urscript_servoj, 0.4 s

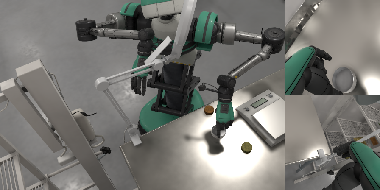R joints 124 25 -82 110 -98 96 -96, 431 19 1143, 0 0 -100, 100 0 0, 96, tips 15 -12 123, 21 106 124, 4 106 125, -13 107 122, -28 104 102. L joints 73 95 -65 128 63 -64 53, 452 363 962, 1 0 -100, -98 -20 -1, 64, tips 15 7 125, 15 -100 125, 6 -44 74, -10 -40 66, -21 -39 60. Torso joints 231. Camera 1173 408 2170, -52 -30 -80, -34 93 -12
servoj([2.1725, 0.4379, -1.4366, 1.9284, -1.7076, 1.6793, -1.6694]) # right
rq_move(0) # right
set_thumb([0.015, -0.012, 0.123]) # right
set_index([0.021, 0.106, 0.124]) # right
set_middle([0.004, 0.106, 0.125]) # right
set_ring([-0.013, 0.107, 0.122]) # right
set_little([-0.028, 0.104, 0.102]) # right
servoj([1.2822, 1.6572, -1.1327, 2.2422, 1.1009, -1.1218, 0.9198]) # left
rq_move(86) # left
set_thumb([0.015, 0.007, 0.125]) # left
set_index([0.015, -0.100, 0.125]) # left
set_middle([0.006, -0.044, 0.074]) # left
set_ring([-0.010, -0.040, 0.066]) # left
set_little([-0.021, -0.039, 0.060]) # left
set_torso([0.231])

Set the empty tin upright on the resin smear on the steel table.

servoj([1.1937, 1.6472, -1.2074, 2.2345, 0.9630, -1.0120, 0.9994]) # left
rq_move(108) # left
set_thumb([0.015, 0.001, 0.124]) # left
set_index([0.015, -0.094, 0.126]) # left
set_middle([0.006, -0.044, 0.075]) # left
set_ring([-0.010, -0.041, 0.066]) # left
set_little([-0.020, -0.039, 0.060]) # left
